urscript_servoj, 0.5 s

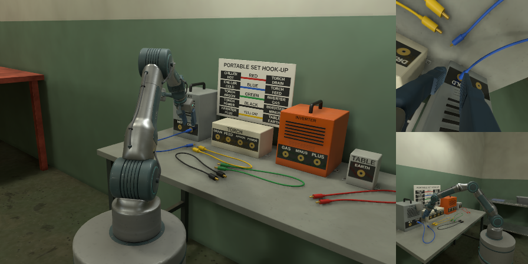R joints -21 33 82 -12 36 23, 728 236 974, 50 6 -86, -10 100 2, 34. Torso joints 62. Base. Camera -656 -577 1405, 84 45 -29, 48 -88 2
servoj([-0.3656, 0.5712, 1.4229, -0.2016, 0.6359, 0.4043])
rq_move(160)
set_torso([0.062])
set_base([0.000, 0.000, 0.0000])

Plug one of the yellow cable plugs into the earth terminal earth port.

servoj([-0.1969, 0.5060, 1.5501, 0.3266, 0.6008, -0.4978])
set_base([0.000, 0.000, -0.0002])
